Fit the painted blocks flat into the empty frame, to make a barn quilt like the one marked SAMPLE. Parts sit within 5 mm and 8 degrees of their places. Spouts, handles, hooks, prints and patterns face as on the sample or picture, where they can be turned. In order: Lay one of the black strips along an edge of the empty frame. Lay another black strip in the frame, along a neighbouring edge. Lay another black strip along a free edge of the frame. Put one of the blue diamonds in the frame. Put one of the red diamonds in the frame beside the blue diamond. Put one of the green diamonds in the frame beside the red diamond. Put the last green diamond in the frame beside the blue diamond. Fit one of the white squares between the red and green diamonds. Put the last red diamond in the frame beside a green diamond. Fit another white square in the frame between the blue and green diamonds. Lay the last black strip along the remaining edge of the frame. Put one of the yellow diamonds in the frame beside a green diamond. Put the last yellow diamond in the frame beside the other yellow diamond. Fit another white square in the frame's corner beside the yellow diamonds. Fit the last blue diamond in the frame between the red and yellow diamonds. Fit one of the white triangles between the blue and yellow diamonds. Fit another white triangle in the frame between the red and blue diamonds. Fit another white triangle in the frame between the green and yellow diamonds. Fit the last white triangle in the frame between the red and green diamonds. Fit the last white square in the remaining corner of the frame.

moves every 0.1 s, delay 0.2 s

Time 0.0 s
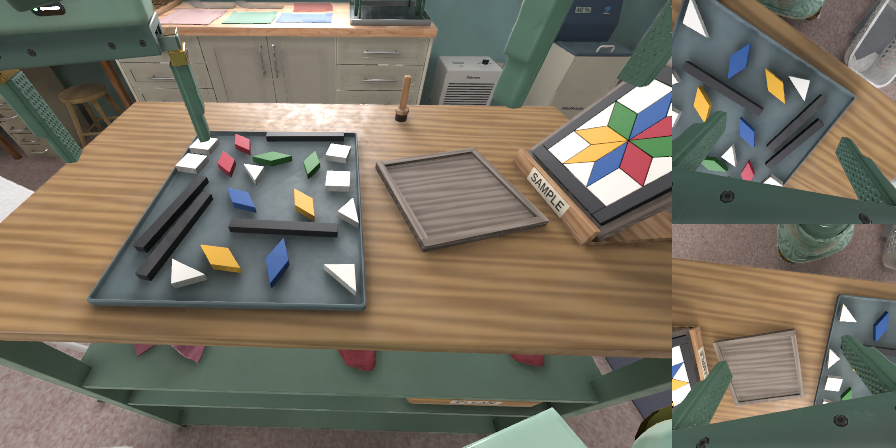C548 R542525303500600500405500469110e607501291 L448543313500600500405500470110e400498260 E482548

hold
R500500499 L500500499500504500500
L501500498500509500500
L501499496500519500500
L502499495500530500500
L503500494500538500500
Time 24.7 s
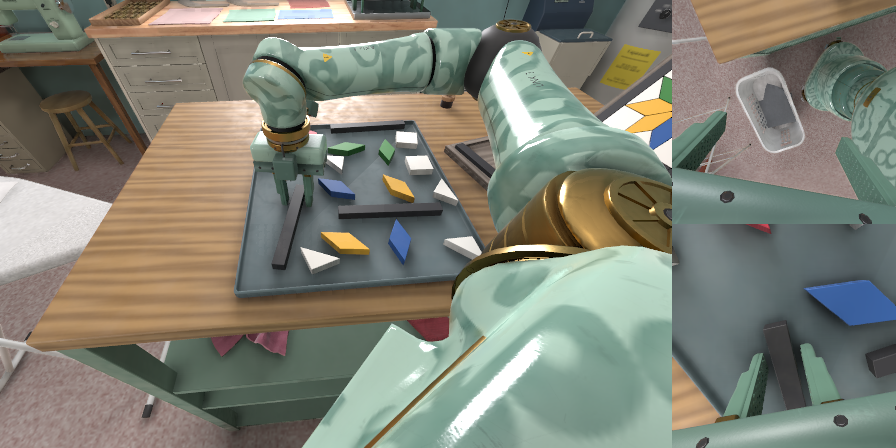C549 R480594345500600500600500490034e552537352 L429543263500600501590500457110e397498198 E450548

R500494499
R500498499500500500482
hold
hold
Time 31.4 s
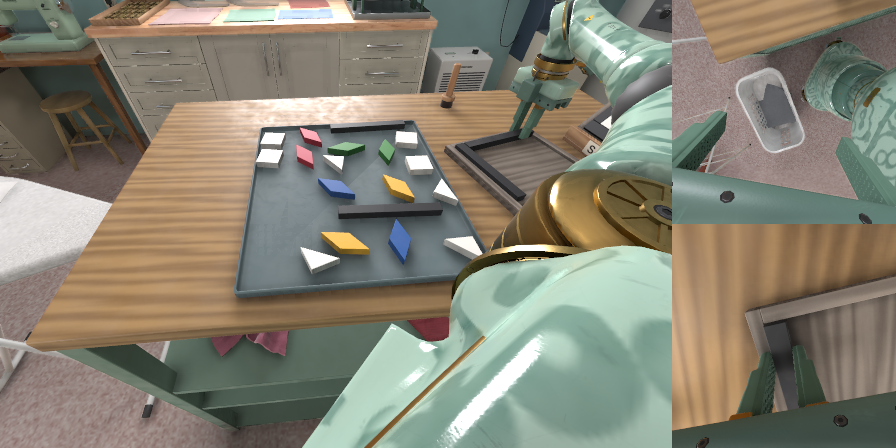C549 R604591401500600499536499407019e594541330 L429543263500600501590500457110e397498198 E450548

hold
hold
R500494500
R500486500
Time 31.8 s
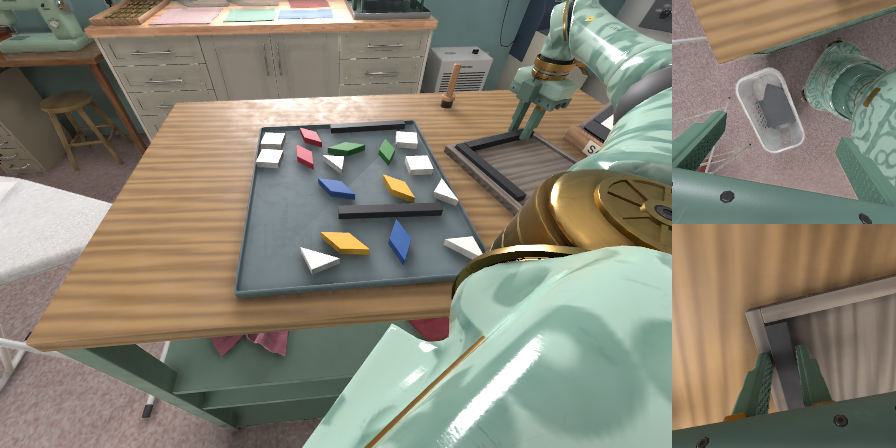C549 R604591401500600500536500407025e595541329 L429543262500600501590500457110e397498198 E450548

R496481500
R490481501
R479484503500502500509
R466489505499504500500e494502507
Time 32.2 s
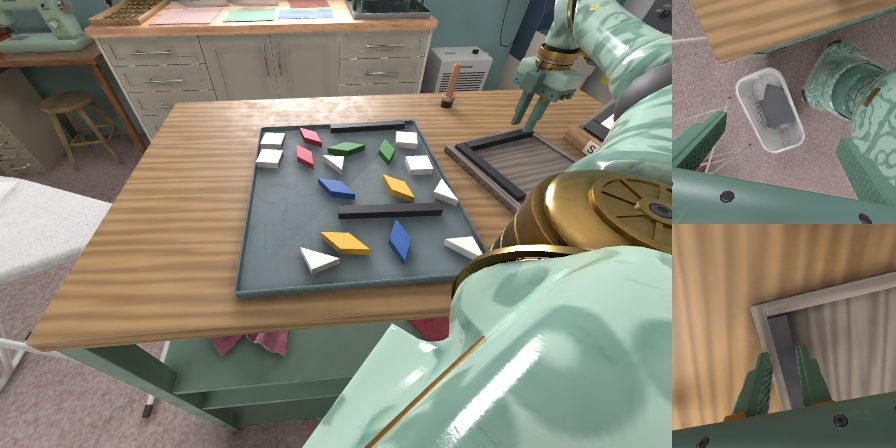C549 R603585402500600500536500407025e594540330 L429543262500600501590500457110e397498198 E450548

R456494507500505500500
R450497509500505500500
R450500508500505500500
R449500508500505500500
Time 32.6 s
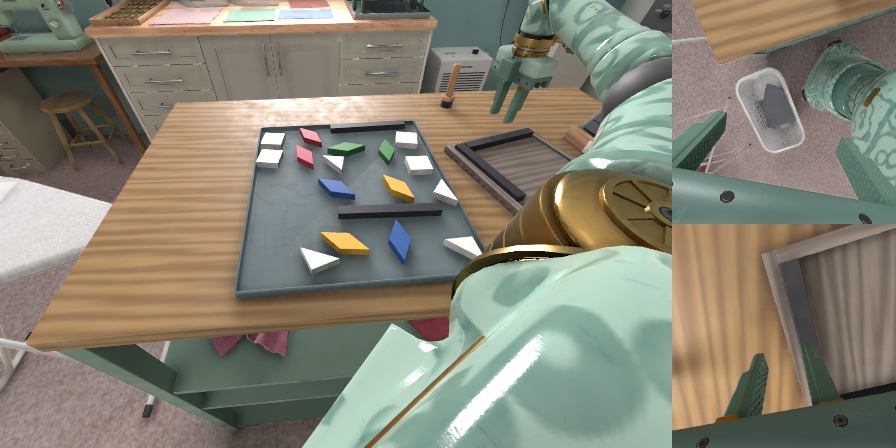C549 R591582404500600500531500405034e592540332 L429543263500600501590500457110e397498198 E450548

R449500508500505500500
R449499508500505500500
R449499508500505500500
R449500508500505501500
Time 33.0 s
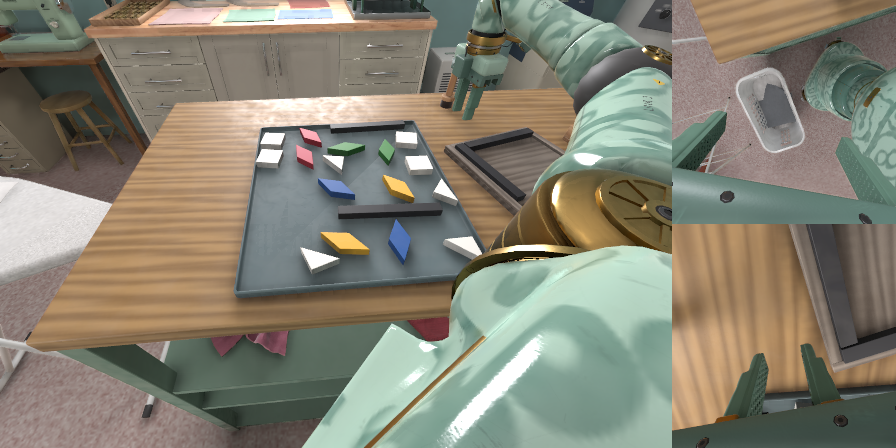C549 R567582407501600500523500403034e585540337 L429543263500600501590500457110e397498198 E450548

R449501508501505501500
R450503508501504500500
R455505507500504500500
R463506506500504500500
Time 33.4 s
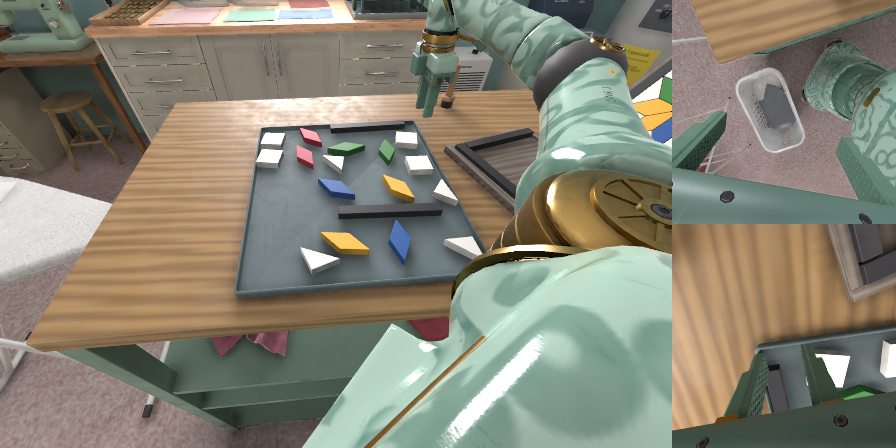C549 R546582411501600500516500401034e575539344 L429543263500600501590500457110e397498198 E450548

R474505504
R485503502501501501500
R494502501
hold
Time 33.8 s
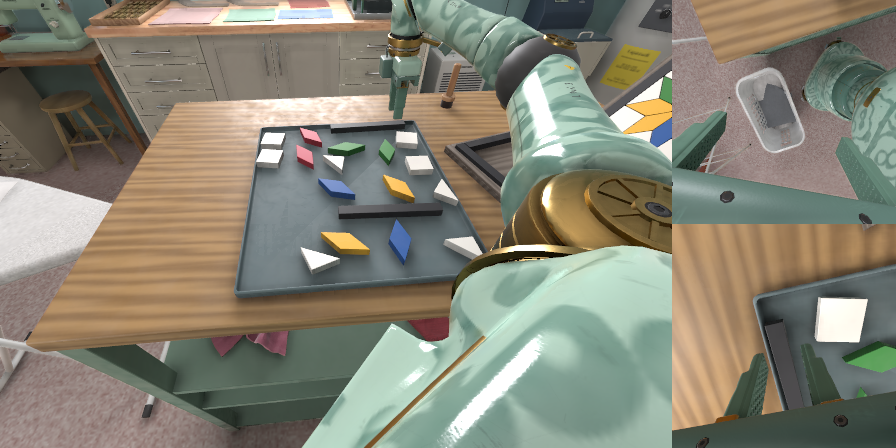C549 R532584413501600500512499401034e564540349 L429543263500600501590500457110e397498198 E450548

R500500500500500500500
hold
hold
R500502500
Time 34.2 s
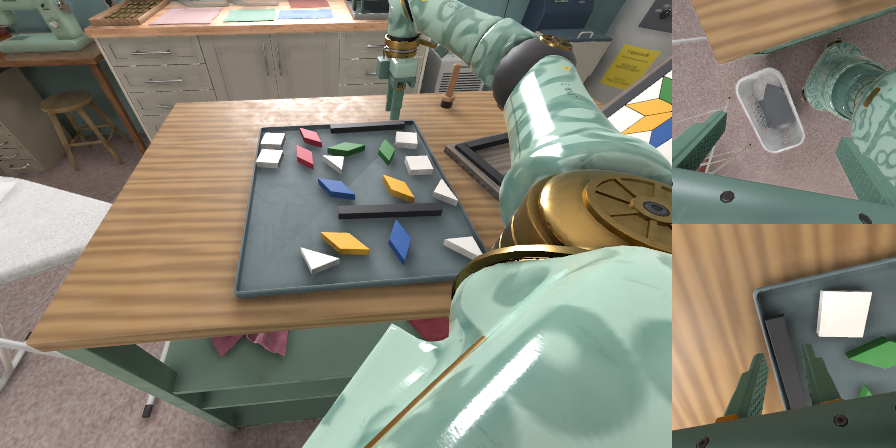C549 R531585413500600500512500401034e563540349 L429543263500600501590500457110e397498198 E450548

R500505501
R499508501
R499510501500499500500
R500510501
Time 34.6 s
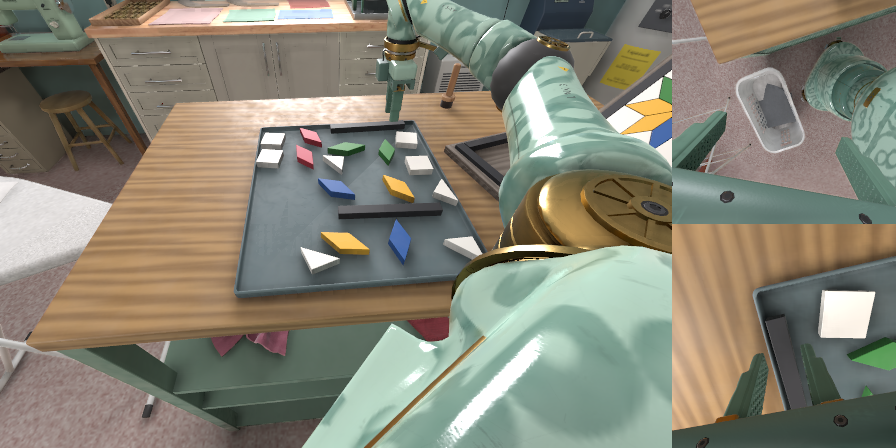C549 R530587413500600500512500401034e563540349 L429543263500600501590500457110e397498198 E450548

R501509500
R501506500
R501504499
hold
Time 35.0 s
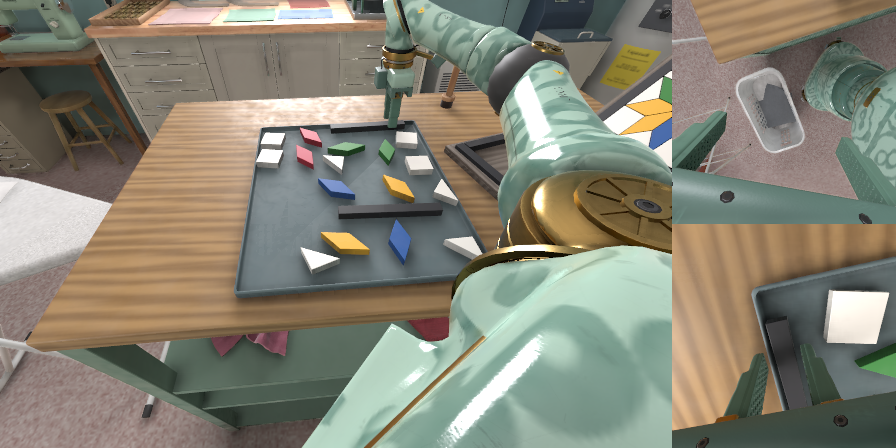C549 R530591414500600500512500401034e562542349 L429543263500600501590500457110e397498198 E450548

hold
R500500500
R500500500500500500482
hold
hold
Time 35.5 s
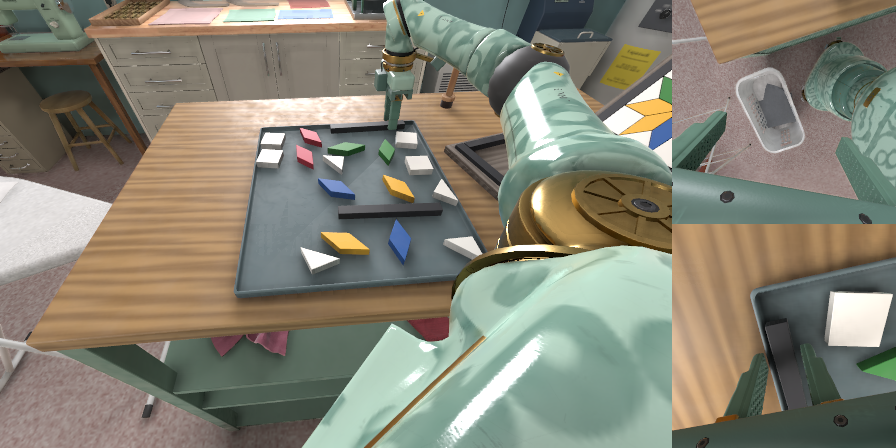C549 R530592414500600500512500401034e563542349 L429543263500600501590500457110e397498198 E450548

hold
hold
hold
R501500500500500500496
hold
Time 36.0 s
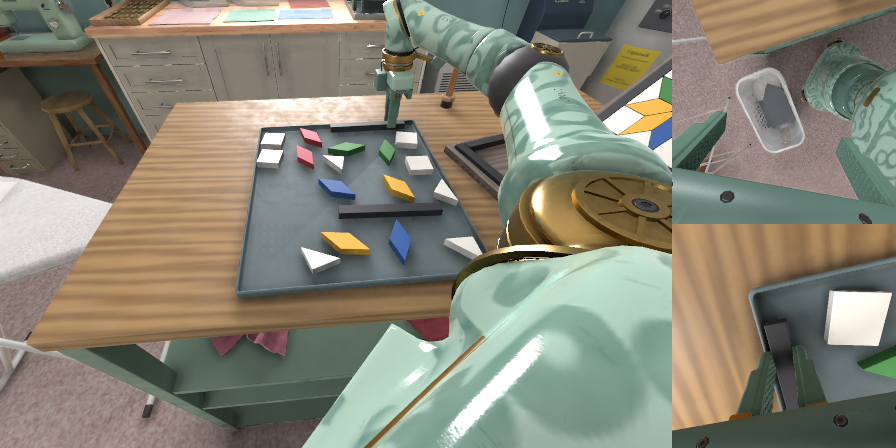C549 R530591414500600500512500401019e563542349 L429543263500600501590500457110e397498198 E450548

hold
R500500499
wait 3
R500490500
R501479499
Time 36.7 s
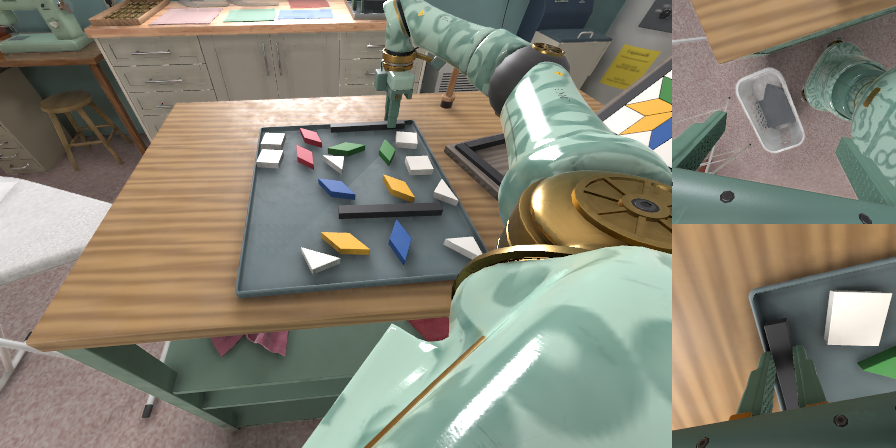C549 R530591414500600500512500401019e563542349 L429543263500600501590500457110e397498198 E450548

R506474498500497500500
R512476496500492500500
R523483494499486500500
R532490491499480500500
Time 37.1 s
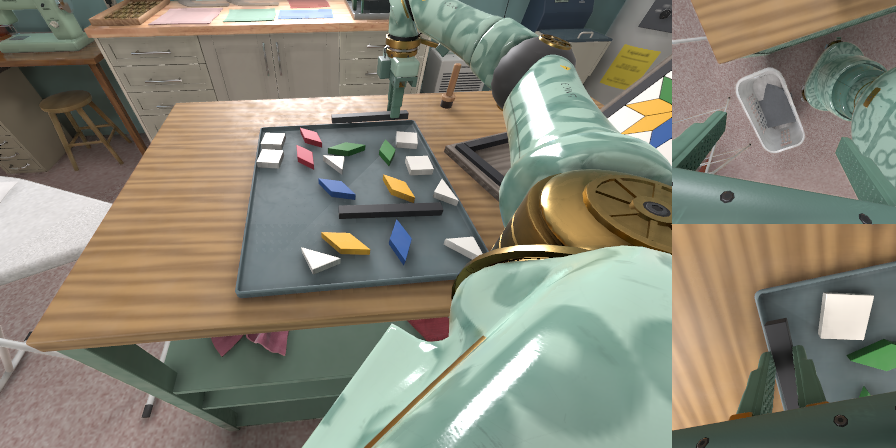C549 R532584413500600500515500401019e563540349 L429543263500600501590500457110e397498198 E450548

R538495489500477500500
R540498489500475500500
R541499489499475500500
R541500489499475500500
